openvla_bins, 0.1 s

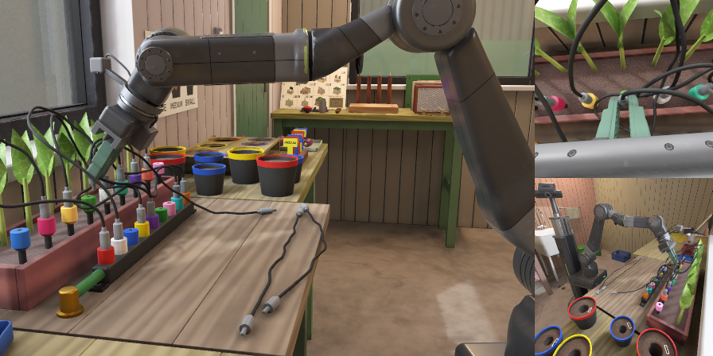R -273 -11 847, -57 77 29, 19 -22 96, 11. Base. Camera 314, 0 -98 -22

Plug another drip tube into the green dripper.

124 130 130 127 129 129 0 128 128 128
